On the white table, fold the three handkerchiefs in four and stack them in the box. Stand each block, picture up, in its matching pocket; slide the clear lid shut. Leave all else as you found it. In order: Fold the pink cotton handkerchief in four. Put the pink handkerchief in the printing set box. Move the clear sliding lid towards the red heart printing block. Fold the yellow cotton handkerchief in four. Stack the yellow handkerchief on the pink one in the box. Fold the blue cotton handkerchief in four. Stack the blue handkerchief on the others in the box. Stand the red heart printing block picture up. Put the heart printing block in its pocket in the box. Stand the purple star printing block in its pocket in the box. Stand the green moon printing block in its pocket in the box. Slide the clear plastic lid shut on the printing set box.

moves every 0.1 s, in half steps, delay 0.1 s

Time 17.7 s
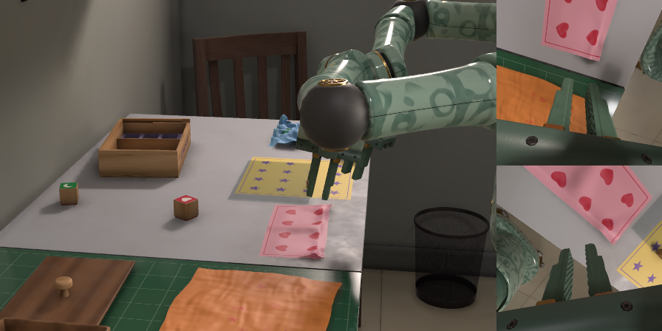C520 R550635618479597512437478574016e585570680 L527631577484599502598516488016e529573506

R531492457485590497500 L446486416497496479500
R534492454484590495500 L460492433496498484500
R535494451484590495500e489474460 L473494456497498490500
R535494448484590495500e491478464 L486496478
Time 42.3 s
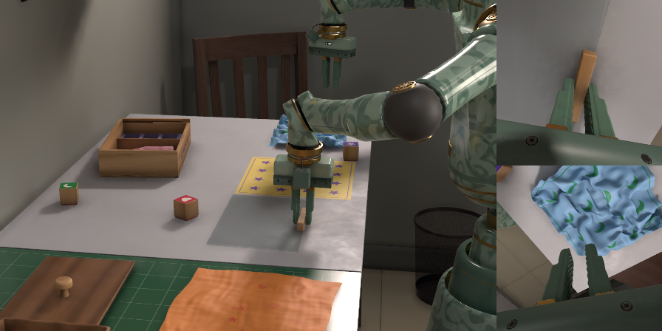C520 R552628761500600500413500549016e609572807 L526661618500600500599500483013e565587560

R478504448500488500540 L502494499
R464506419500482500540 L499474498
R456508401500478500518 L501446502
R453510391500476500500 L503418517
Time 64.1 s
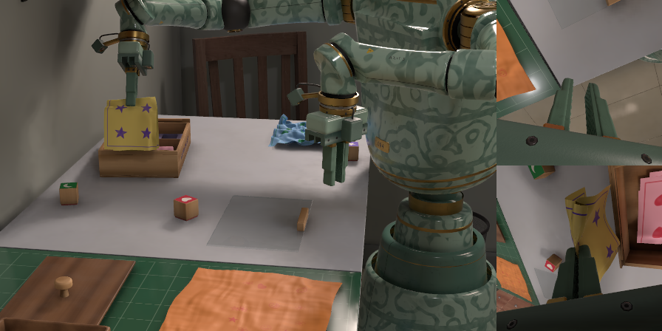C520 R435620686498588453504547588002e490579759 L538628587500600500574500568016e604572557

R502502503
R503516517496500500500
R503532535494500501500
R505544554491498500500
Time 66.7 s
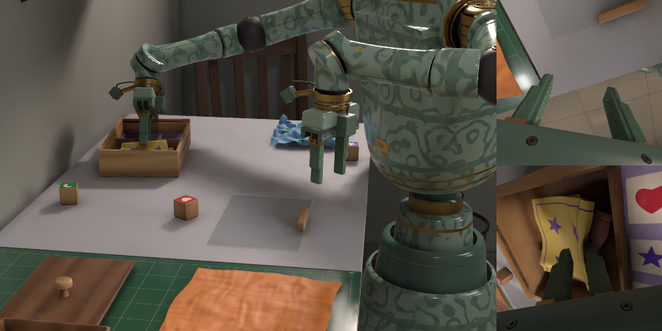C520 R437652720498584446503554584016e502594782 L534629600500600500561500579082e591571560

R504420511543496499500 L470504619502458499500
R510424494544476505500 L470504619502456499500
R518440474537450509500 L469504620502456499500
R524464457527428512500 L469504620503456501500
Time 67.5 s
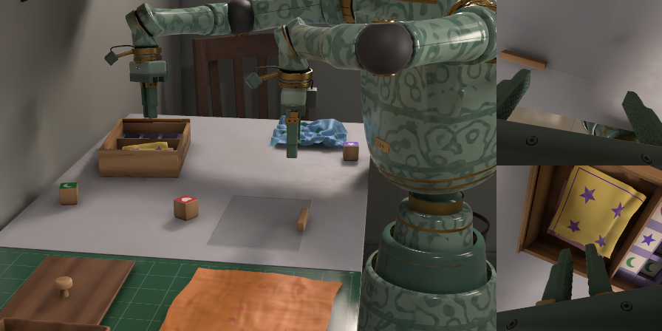C520 R443634710505599486434513574016e493583766 L520631651501600499502501600106e550564590

R528496443510408510500 L473502604503462501500e448496591
R528496443510408510500 L478500581503470501500e465498570
R527496442509408511500 L485500556501480502500e479498548
R527498442506408510500 L492500527501490502500
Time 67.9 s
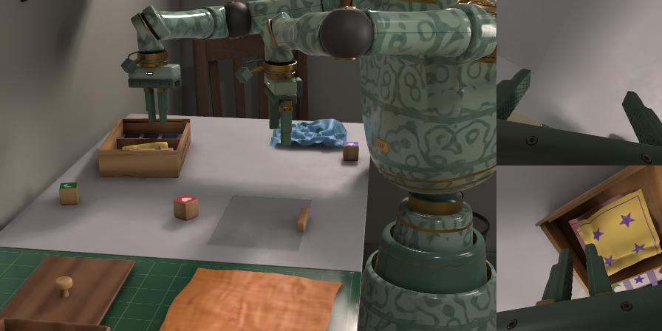C520 R449633698503600497401504516016e491584755 L515632671500600500478500597106e541563606

R529498441504408507500
R528496439502406503500
R530496438501406502500
R529496441500406500500
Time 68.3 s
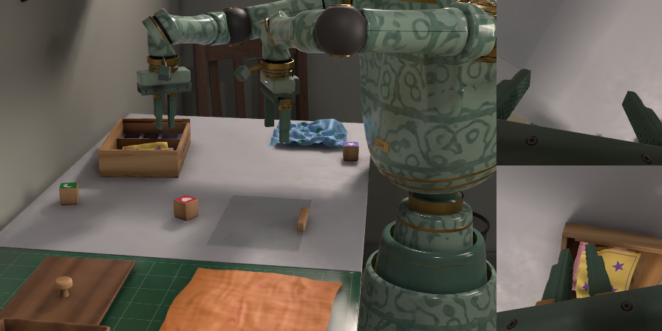C520 R455633685500600500414500449016e491587745 L514632673500600500475500597106e541563606

R529496441500408500500
R528496439500408500500
R528496439501406502500
R527496442501410502500
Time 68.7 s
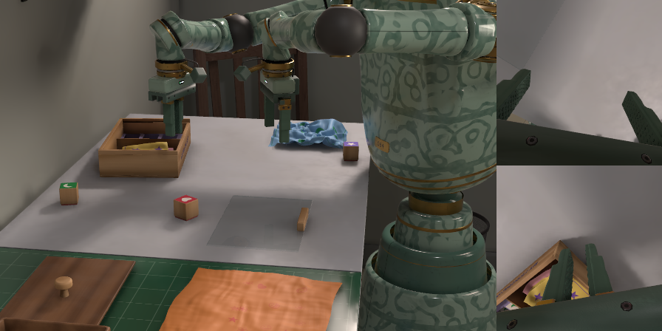C520 R460632673500600500457500409016e492588737 L514632673500600500475500597106e541563606

R525498447498418501500
R521498459498436501500
R514498472500456500500
R508496486500478500500
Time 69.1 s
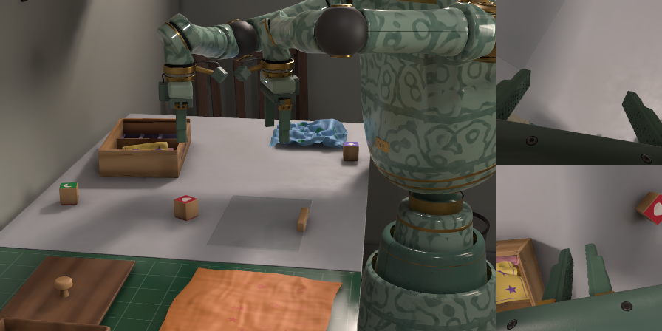C520 R465632662500600500519500402016e494590725 L514632673500600500475500597106e541563606

R503498496
hold
hold
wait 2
B498499498
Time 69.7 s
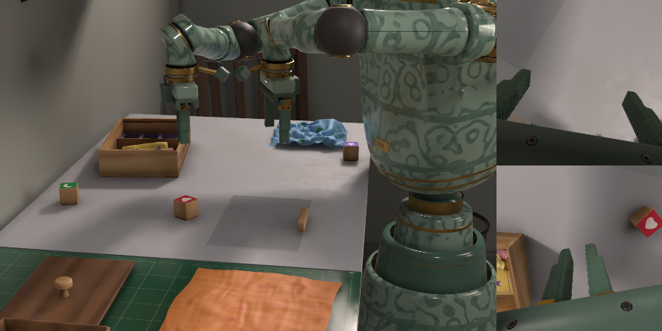C520 R466632660500600500525500403016e495590725 L514632673500600500475500597106e541563606

B492495492
B483490483
B473485474
B465481466
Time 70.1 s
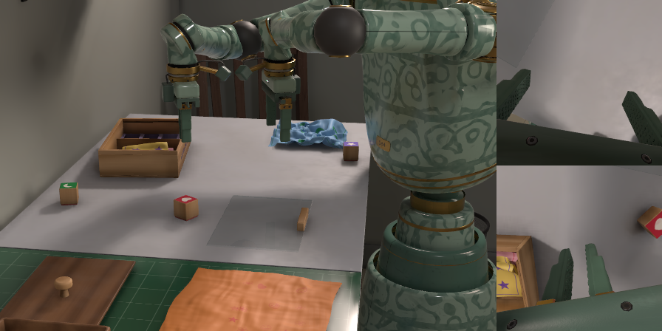C520 R467632666500600501522500402016e498590731 L515632678500600500477500597106e541563611

B459477459
B454475454
B450473451
B447472449
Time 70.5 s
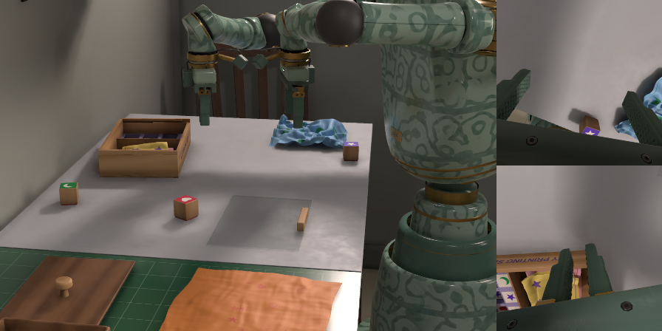C520 R476632698500600500511500401016e514590758 L526632704500600500489500599106e544563634

B447472449
B449473450
B453474454
B458477459
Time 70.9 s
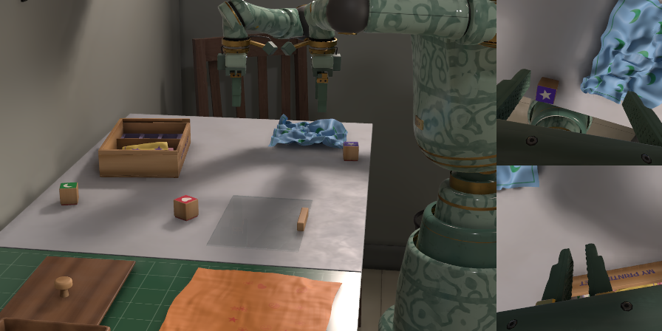C520 R497632742500600500494500400016e547590798 L547632739500600500505500600106e554563670

B464480465
B472484472
B481489481
B490495490
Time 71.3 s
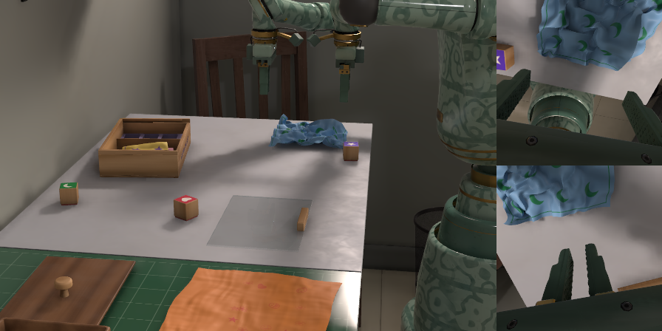C520 R511632764500600500485500401016e562590812 L561632756499600500514500599106e559563684

hold
hold
hold
hold
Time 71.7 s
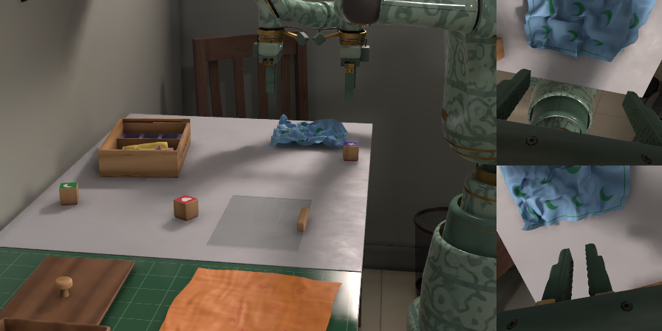C520 R514632767500600500483500401016e566590815 L563632759500600500516500599106e561563687

hold
hold
R502502499500500500540 L499502498
R505522497500502500540 L498522497
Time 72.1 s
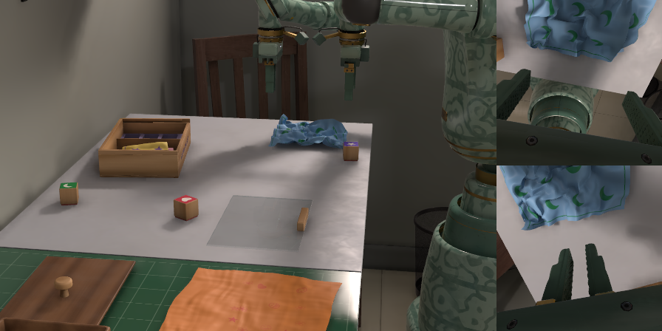C520 R514632767500600500483500401016e566590815 L563632759500600500516500599106e561564687

R510542497500504500540 L493544492
R512556493500504500540 L491558489
R510560494500504500540 L491560489
R510564494500504500512 L493562492500498500500
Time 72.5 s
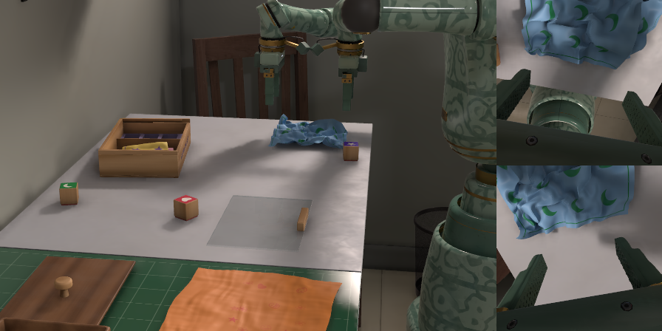C520 R515640766500600500481500402094e568595815 L562640757500600500516500599106e561569686

R510566497 L493566492
R505566497 L495566496
R502562499 L499562498
R502546499 L501546502
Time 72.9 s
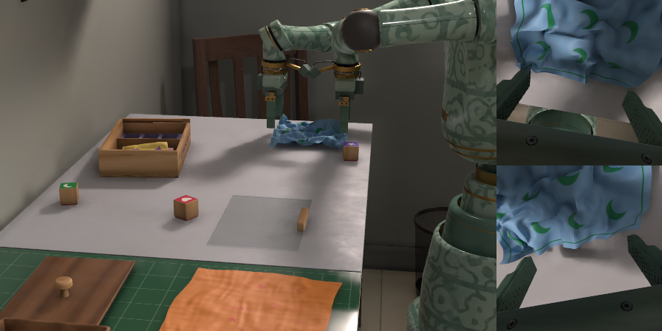C520 R517654766500600500480500402106e571603813 L560654756500600500515500599106e561579686

R503530501 L500530500
R500520500 L502520499
R500516500 L503516501
R499508498 L503510501
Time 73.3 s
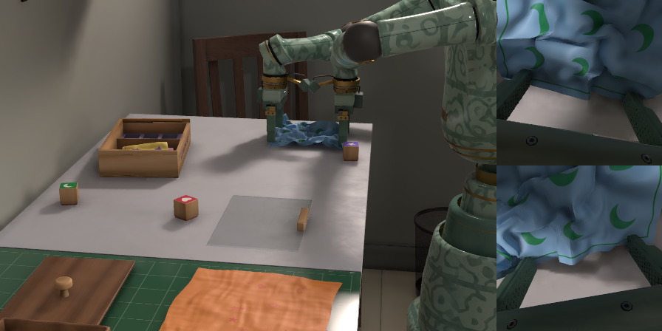C520 R517662766500600500480500402106e572606812 L560662756500600500515500599106e562584687

R496504500 L504508500
R488504502 L512508498503502498500
R481504504 L521508497
R480504504500498500500 L526508497503502498500
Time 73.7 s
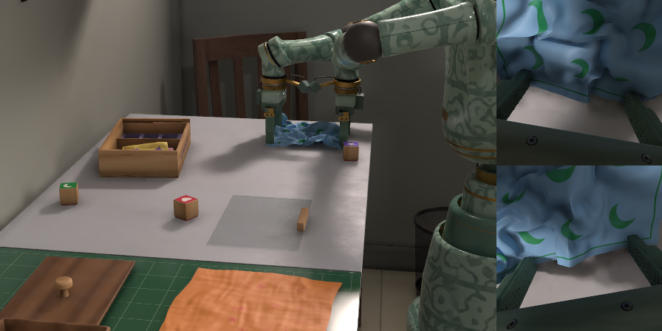C520 R516662766500600500480500402106e572606810 L561662756499600499516501599106e562584687

R480504504500496500500 L526508497503504498500
R484504504 L519508496
R490504503 L512508498
hold
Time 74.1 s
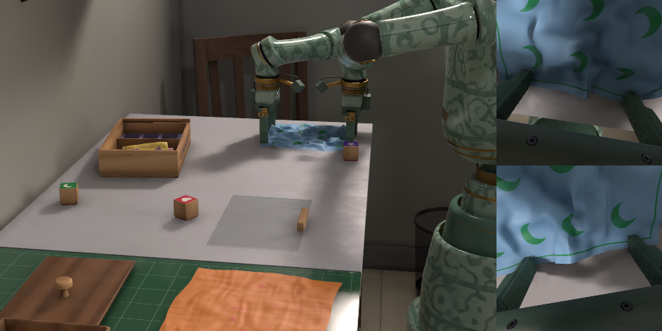C520 R512662766501600500482500402106e571603807 L565662755499600499519502598106e562584687

hold
hold
hold
Re495488512
Re491476517
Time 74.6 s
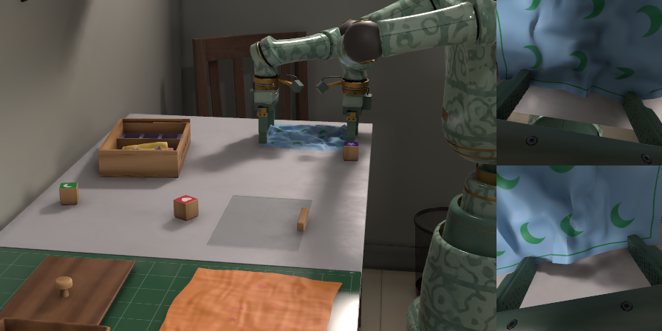C520 R512662766500600500482500402106e570603807 L565662755499600499519502598106e562584687

Re490472515
R499502503500500500490e491474512 L504508500503498498490
R499490503500500500490e492480511 L504508500503498498490
R501474502500500500490e495484512 L504508500503500498490
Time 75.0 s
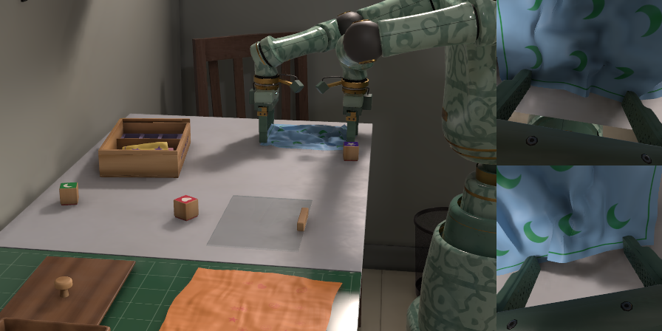C520 R511662767500600500482501402096e568597810 L565662755499600499518502598097e562584687

R500454500500500500490e494478515 L503508501503500498490
R504440500500506500478 L503508501503500498490
R519434505500528500500 L503508501503500498490
R530438509500542500500 L504508503503500498490e506522490
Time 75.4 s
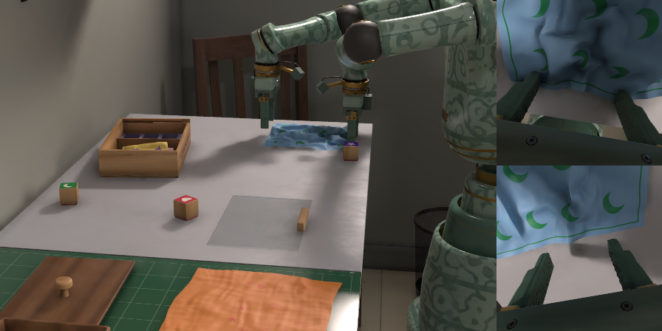C520 R512652767500600500478500403064e567594813 L565662755499600498519502598078e562584687

R523464508499532498500 L502506503503500498490e513554482
R508488502 L501506502503500498490e523584476
L500506500504498500495e531594478
L498506501e539596483
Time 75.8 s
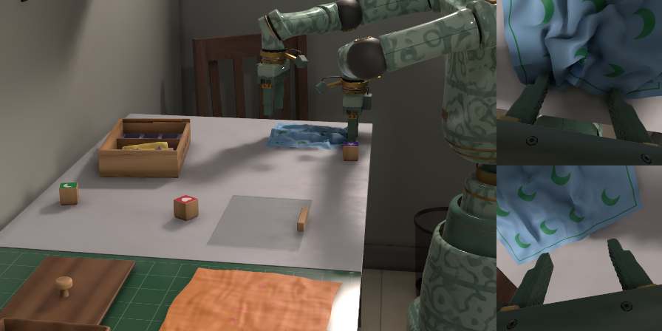C520 R516646768500600500460500408064e567590819 L566662755500600499519501598063e566597683

L498506501e545594491
L497506499e550592500
L497506499501500502500e557588507
L497506499e561584514
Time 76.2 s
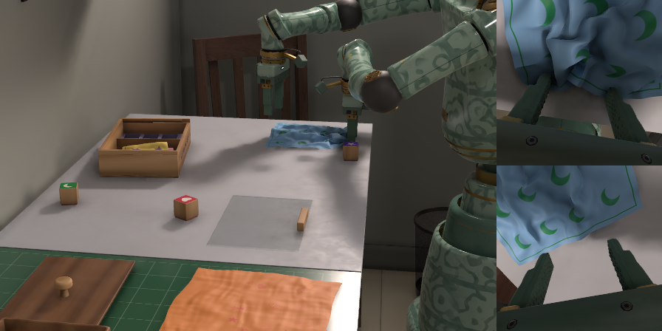C520 R516646768500600500460500408064e567590819 L566663755500600499519501598063e575614684

R511494503500512500500 L496502497e557568516
R538482511500546500500 L498490497e530532509
R563474518500576500500 L499474498e500498500
R574478518500590500500 L503452501e476472497
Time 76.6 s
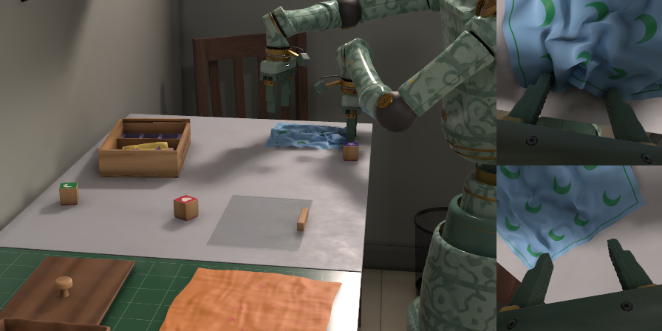C520 R520643769500600500441500419064e567589823 L566661755500600499519501598063e582622686

R574488518499594498500 L500440500500506500500e467460498
R575492520501594497500 L488434500500530500500e461450499
R579496523501594497500 L475436500500554500500e461442499
R583496522499594498500 L456446499498574501500e477464508
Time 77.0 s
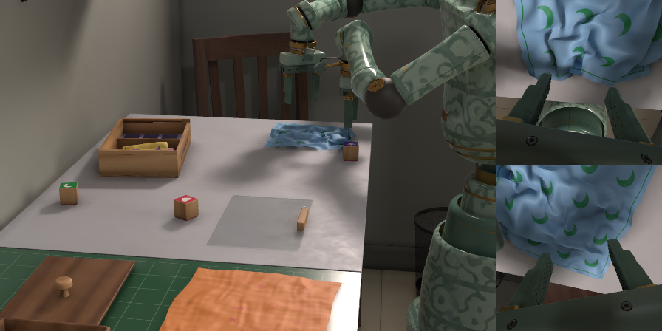C520 R536641773499600500404499474064e570583835 L564649755500600500533500595063e575615686

R583496522499594498500 L444460499499586503500e496492521
R583498522501592497500 L450478500499590503500e510516526
R574498518501582497500e515456531 L466490501499568503500e513516523
R552500508499546498500e506464515 L481496499499528498500e505506513
